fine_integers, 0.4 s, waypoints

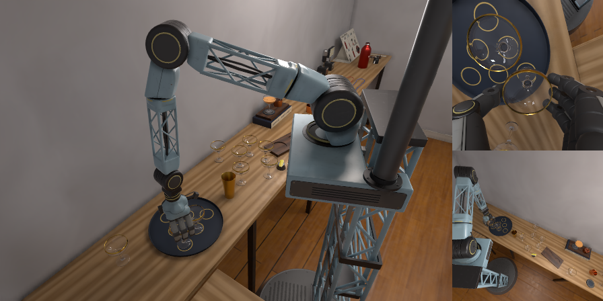R 590 112 132, -1 -1 -100, -64 77 0, 88, tips 0 -58 176, 30 47 178, 0 54 178, -30 45 178. Camera 172 817 1072, 22 -79 -58, -97 -24 -5
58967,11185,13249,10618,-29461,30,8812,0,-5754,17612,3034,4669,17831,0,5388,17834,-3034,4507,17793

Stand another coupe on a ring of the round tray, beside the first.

58909,11015,11316,10610,-29458,47,7363,0,-5204,17612,3034,4411,17809,0,4788,17834,-3034,4357,17793
